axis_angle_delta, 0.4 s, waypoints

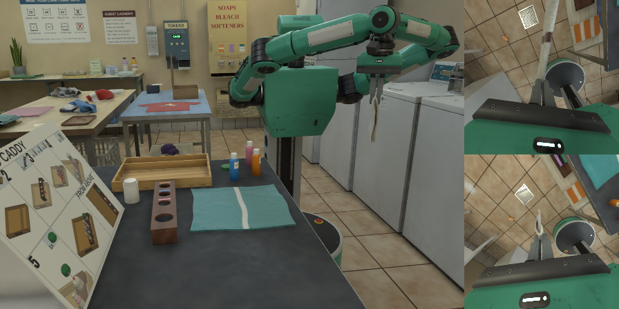R 687 36 280, -1 -1 -100, -52 -86 1, 4. L 513 136 281, 0 0 -100, -53 -85 0, 4. Base. Camera 1616 -488 443, -95 12 -30, 13 99 -2

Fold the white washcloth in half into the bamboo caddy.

right position: 0.1 -0.3 -0.1; rotation: 0.09 -0.52 0.85 0.2; gripper: 0.0
left position: 0.0 -0.2 0.0; rotation: 0.61 0.46 0.64 0.3; gripper: 0.0
base: 0.2 -5.7 0.0
